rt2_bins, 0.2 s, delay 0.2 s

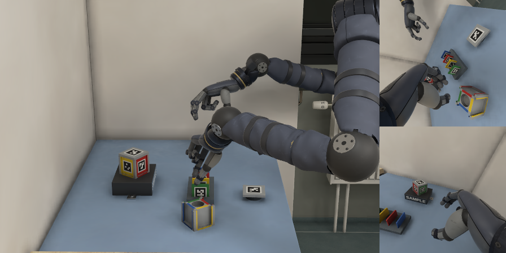R 514 -33 151, 7 49 -87, 95 24 21, 63, tips 15 8 124, 23 86 125, 6 86 125, -10 40 66, -21 39 60. L 417 283 113, 41 12 -90, -34 94 -3, 21, tips 15 -28 124, 24 -64 126, 7 -64 126, -10 -40 66, -21 -39 60. Camera -88 1504 718, 37 -86 -34, -92 -39 -1

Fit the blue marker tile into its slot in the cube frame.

0 128 128 128 128 128 128 87 128 128 128 128 128 128 128 128 128 128 128 128 128 128 128 140 96 126 126 133 128 214 128 127 128 128 128 128 128 128 128 128 128 128 128 128 128
